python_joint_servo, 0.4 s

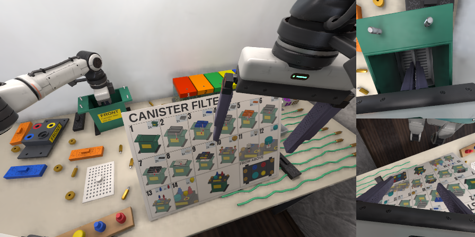R joints 113 31 -85 110 -65 98 -97, 361 -91 273, 0 0 -100, 0 100 0, 128. L joints 75 43 -76 53 79 -86 -45, 580 412 30, 0 0 -100, 81 59 0, 4. Torso joints 395. Base. Head 12 45. Camera 149 16 516, 69 14 -71, 20 -98 0
right.servo_j([1.973, 0.534, -1.482, 1.925, -1.141, 1.715, -1.702])
right.gripper.move(0.128)
left.servo_j([1.308, 0.757, -1.328, 0.931, 1.383, -1.506, -0.783])
left.gripper.move(0.004)
torso.move(0.395)
base.move(0.000, 0.000, 0.000)
head.move(0.205, 0.786)

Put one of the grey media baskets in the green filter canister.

left.servo_j([1.307, 0.758, -1.328, 0.933, 1.384, -1.504, -0.782])
left.gripper.move(0.014)
